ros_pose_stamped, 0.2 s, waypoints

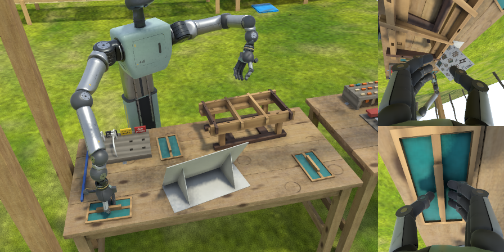R 550 -531 27, -1 0 -100, -89 45 0, 27, tips 0 -23 145, 23 22 146, 0 22 146, -23 21 146. L 454 405 380, 30 -49 -82, 95 8 29, 34, tips 0 27 145, 23 -25 146, 0 -25 147, -23 -25 147. Base. Camera 1673 -736 1251, -69 43 -59, 56 83 -6
right_pose: {position: {x: 0.5503, y: -0.5310, z: 0.0269}, orientation: {x: 0.523, y: -0.853, z: 0.000, w: 0.003}}
right_gripper: {position: 0.0270}
right_thumb: {thumb_x: 0.0000, thumb_y: -0.0228, thumb_z: 0.1448}
right_index: {index_x: 0.0230, index_y: 0.0218, index_z: 0.1462}
right_middle: {middle_x: 0.0000, middle_y: 0.0218, middle_z: 0.1460}
right_ring: {ring_x: -0.0230, ring_y: 0.0214, ring_z: 0.1462}
left_pose: {position: {x: 0.4545, y: 0.4049, z: 0.3804}, orientation: {x: 0.674, y: 0.675, z: -0.073, w: 0.292}}
left_gripper: {position: 0.0339}
left_thumb: {thumb_x: 0.0000, thumb_y: 0.0268, thumb_z: 0.1446}
left_index: {index_x: 0.0230, index_y: -0.0246, index_z: 0.1464}
left_middle: {middle_x: 0.0000, middle_y: -0.0248, middle_z: 0.1467}
left_ring: {ring_x: -0.0230, ring_y: -0.0253, ring_z: 0.1467}
base: {forward: 0.0000, left: 0.0000, turn_left: 0.000}

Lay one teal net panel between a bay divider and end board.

right_pose: {position: {x: 0.5508, y: -0.5312, z: 0.0266}, orientation: {x: 0.522, y: -0.853, z: 0.001, w: 0.003}}
right_gripper: {position: 0.0193}
right_thumb: {thumb_x: 0.0000, thumb_y: -0.0178, thumb_z: 0.1448}
right_index: {index_x: 0.0230, index_y: 0.0178, index_z: 0.1462}
right_middle: {middle_x: 0.0000, middle_y: 0.0184, middle_z: 0.1460}
right_ring: {ring_x: -0.0230, ring_y: 0.0175, ring_z: 0.1462}
left_pose: {position: {x: 0.4544, y: 0.4048, z: 0.3805}, orientation: {x: 0.674, y: 0.675, z: -0.073, w: 0.292}}
left_gripper: {position: 0.0341}
left_thumb: {thumb_x: 0.0000, thumb_y: 0.0269, thumb_z: 0.1445}
left_index: {index_x: 0.0230, index_y: -0.0247, index_z: 0.1463}
left_middle: {middle_x: 0.0000, middle_y: -0.0248, middle_z: 0.1466}
left_ring: {ring_x: -0.0230, ring_y: -0.0254, ring_z: 0.1466}
